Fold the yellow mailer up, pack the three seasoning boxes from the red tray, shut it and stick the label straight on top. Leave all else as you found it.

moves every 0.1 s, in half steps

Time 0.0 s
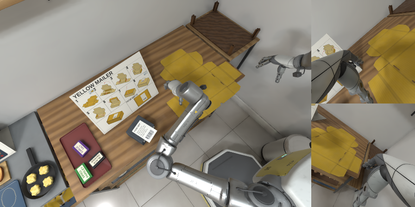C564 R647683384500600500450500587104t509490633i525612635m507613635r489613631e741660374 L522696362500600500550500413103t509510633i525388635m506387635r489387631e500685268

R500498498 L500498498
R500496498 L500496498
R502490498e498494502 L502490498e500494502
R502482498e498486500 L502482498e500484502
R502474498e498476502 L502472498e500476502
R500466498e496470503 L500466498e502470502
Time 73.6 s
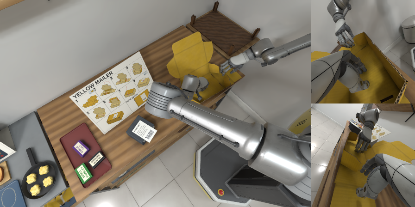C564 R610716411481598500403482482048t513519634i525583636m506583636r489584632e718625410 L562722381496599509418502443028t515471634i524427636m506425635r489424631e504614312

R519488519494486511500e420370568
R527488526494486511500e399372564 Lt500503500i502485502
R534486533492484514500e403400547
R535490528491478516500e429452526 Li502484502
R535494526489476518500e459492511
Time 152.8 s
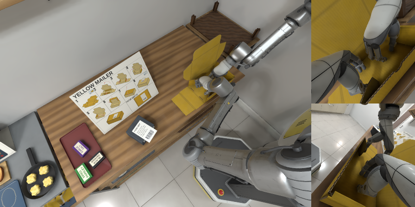C564 R590722400494599508417499445029t515528634i525572634m506575635r488576632e675612423 L568718382500600500538500407045t513480634i525418635m507419635r489418632e541678279

Lt500499500i500501500m499500500r500504500
Lt501488498i499506499m500503499
Lt502478495i499512498m500506499
L493500497t502474493i499514497m500508498
L468500477502504502500t501485496m500507499
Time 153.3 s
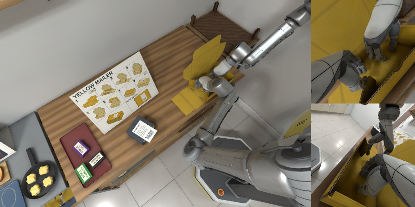C564 R590722400494599508417499445029t515528634i525572634m506575635r488576632e675612423 L567718381500600500538500407010t518456629i524433633m507427633r489422632e540678279

L440498456504508501500t498502501i500500501m500501500
L428496445504512501500t496515505i501493503m500497502
L432494449506516501500t497515504i501493502e437470430
L442494455508522501500t497514503i501493501m500496501r500501500e436464434
L453492463510526500500t498509501i500495500r500500499e441462437
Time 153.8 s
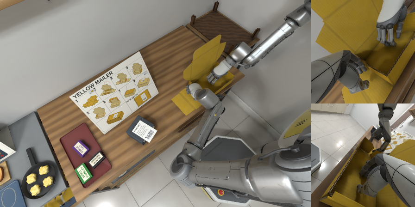C564 R590722400494599508417499445029t515528634i525571634m506575635r488576632e675612423 L551716369499600507523507403032t515472634i525425635m507424635r489422631e526673261

Rt500501500 L474494478506518501500t499506501r500500499
Lr500499500
L500500500
L500500502500500500500
Ri500502501
Rt500501500
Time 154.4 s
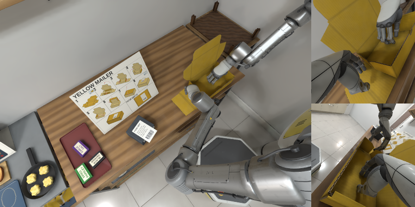C564 R590722400494599508417499445029t515528634i525571634m506575635r488576632e675612423 L548716368499600509518509402037t514477634i525423635m507423635r489421631e521669256

R500500500500500500500
hold
Rt500501500
hold
hold
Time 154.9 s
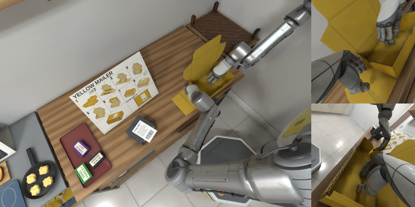C564 R590722400494599508417499445029t515529634i525572635m506575635r488576632e675612423 L548716368499600509518509402037t514477634i525423635m507423635r489421631e521669256

R506512499502500500500t500498500i500503500 L487496486504512501500
R509524503504500497500 L474492478510524500500
R509524503504502497500t500497501i500504501 L471488474512530500500
R509524503 L479486481512532500500t500501500i500498500m500498500r500499500
Rt499496501i500504502 L483486493512532500500t499505500i500494500m500494500r500495500
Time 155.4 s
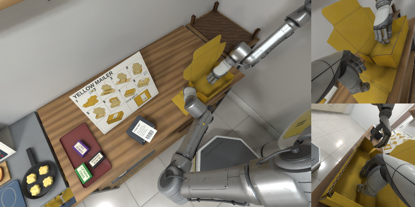C564 R590722400493599509417499445029t515529633i525573634m506575635r488576632e676613423 L544714364500599516498516401038t514477634i525422635m507422635r489421631e513661248

Rt499496501i500505502 L482484501511534496500
L480484501509534494500
Rt499495501i500506502 L480486499509534494500
Ri500506502 L481490497510532496500
Rt499494502i500507503 L481490495511532496500
